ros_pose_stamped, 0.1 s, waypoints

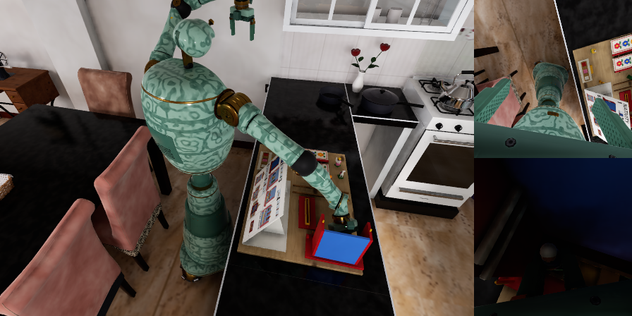R 101 -785 56, -34 -56 -76, -86 51 1, 21. L 425 72 654, 4 0 -100, 0 -100 0, 110. Base. Camera -599 -797 1071, 55 49 -68, 66 -75 -1
right_pose: {position: {x: 0.1010, y: -0.7846, z: 0.0565}, orientation: {x: 0.466, y: -0.813, z: 0.167, w: 0.306}}
right_gripper: {position: 0.0211}
left_pose: {position: {x: 0.4250, y: 0.0716, z: 0.6538}, orientation: {x: 1.000, y: 0.001, z: 0.019, w: 0.001}}
left_gripper: {position: 0.1100}
base: {forward: 0.0000, left: 0.0000, turn_left: 0.000}

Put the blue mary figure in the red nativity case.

right_pose: {position: {x: 0.1041, y: -0.7827, z: 0.0544}, orientation: {x: 0.473, y: -0.812, z: 0.167, w: 0.300}}
right_gripper: {position: 0.0115}
left_pose: {position: {x: 0.4250, y: 0.0712, z: 0.6539}, orientation: {x: 1.000, y: 0.001, z: 0.019, w: 0.001}}
